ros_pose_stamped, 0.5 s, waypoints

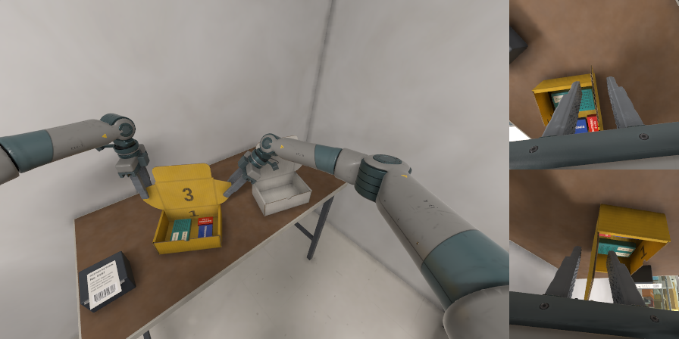R 724 59 155, -4 67 -74, -100 -5 0, 40. L 708 354 185, -1 0 -100, 100 5 -1, 40. Base. Camera 145 -5 703, 79 -6 -61, -8 -100 0
right_pose: {position: {x: 0.7239, y: 0.0591, z: 0.1553}, orientation: {x: -0.677, y: 0.642, z: 0.261, w: 0.246}}
right_gripper: {position: 0.0403}
left_pose: {position: {x: 0.7080, y: 0.3545, z: 0.1849}, orientation: {x: -0.688, y: -0.725, z: 0.003, w: 0.002}}
left_gripper: {position: 0.0404}
base: {forward: 0.0000, left: 0.0000, turn_left: 0.000}

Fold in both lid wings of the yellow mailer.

right_pose: {position: {x: 0.7229, y: 0.0629, z: 0.1518}, orientation: {x: -0.677, y: 0.643, z: 0.260, w: 0.248}}
left_pose: {position: {x: 0.7075, y: 0.3546, z: 0.1802}, orientation: {x: -0.688, y: -0.725, z: 0.001, w: 0.002}}
base: {forward: 0.0003, left: -0.0003, turn_left: 0.000}
